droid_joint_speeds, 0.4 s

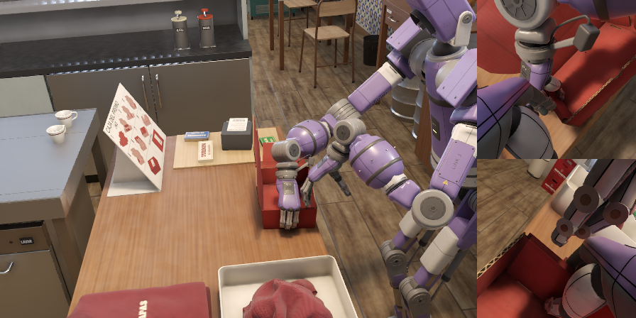R joints 64 1 -49 60 58 -66 -52, 515 98 843, 7 -2 -100, 6 100 -2, 5, tips 16 38 124, 21 59 124, 4 57 124, -12 57 121. L joints 51 32 -41 124 32 -106 35, 409 117 945, -22 15 -96, -94 24 25, 96, tips 15 12 123, 22 -106 124, 4 -106 125, -12 -107 122. Torso joints 486. Base. Camera 733 1216 1764, -5 -86 -52, -99 10 -6

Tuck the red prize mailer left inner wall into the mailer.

[0.00, 0.00, 0.00, 0.00, 0.00, 0.00, 0.00, 1.00, 0.000, 0.000, 0.000, 0.000, 0.000, 0.000, 0.000, 0.000, 0.000, 0.000, -0.003, 0.000, -0.01, 0.00, 0.00, 0.01, 0.00, 0.00, 0.01, 0.00, 0.000, 0.000, 0.000, 0.000, 0.000, 0.000, 0.000, 0.000, 0.000, 0.000, 0.000, 0.000, 0.000, 0.000, 0.000, 0.000]
